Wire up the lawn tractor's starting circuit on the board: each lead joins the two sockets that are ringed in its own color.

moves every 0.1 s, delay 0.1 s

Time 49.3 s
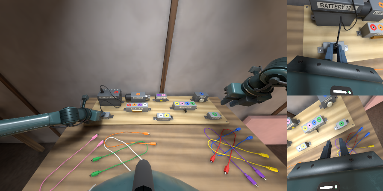C538 R595575334511591541597500474026e632539252 L434612355519570569597500474013e372547270 E500538

hold
L500500500500500500500
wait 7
L500500500500500500510
L500500500500500500508
hold
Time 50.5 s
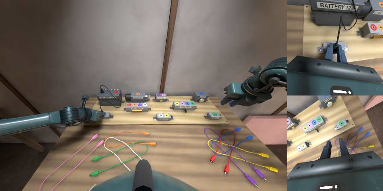C538 R595575334511591541597500474026e632539252 L434612355519570569597500474018e372547270 E500538

hold
L500498498
L497488492499500500500
L497477485496500501500
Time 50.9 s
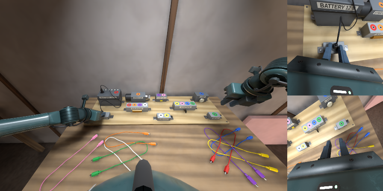C538 R595575334511591541597500474026e632539252 L434611355519570569597500474021e372547270 E500538

L502472477490500503500
L512475472485501504505
L528486473482501505500
L541497477482501505500
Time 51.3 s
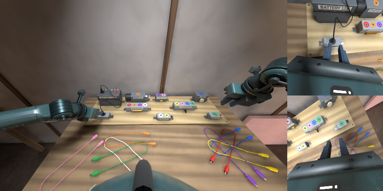C538 R595575334511591541597500474026e632539252 L434602348517577562597500474021e370542267 E500538

L547502481482501505500
L547503482482501505500e534492550
Re500499499 L547503482482501505500e539491548
L547504481482501505500
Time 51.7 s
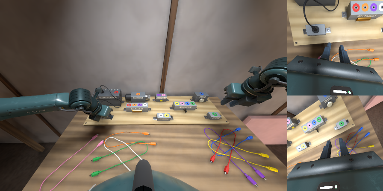C538 R595575334511591541597500474026e632539252 L453601337511593536596500472026e381539285 E500538

L546504481482501506500
R500500500 L545502482483501505500
L538501485486501504500
L528501489489501503500
